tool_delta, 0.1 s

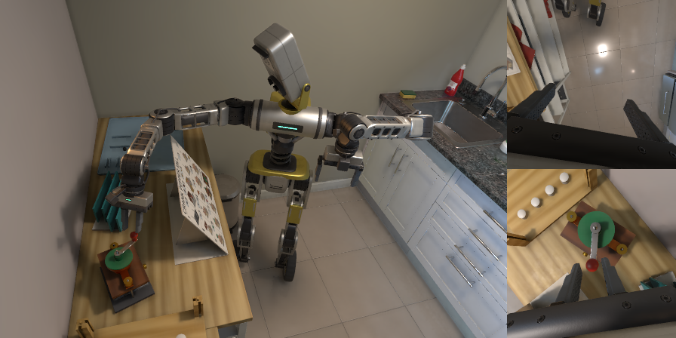R -314 830 640, -7 93 -35, -98 -1 19, 32. L 330 704 779, 0 100 0, 99 0 -13, 110. Base. Camera 1047, 5 66 75, 100 -8 0

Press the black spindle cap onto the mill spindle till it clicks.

R502500496500500500500 L500500500 B500500500
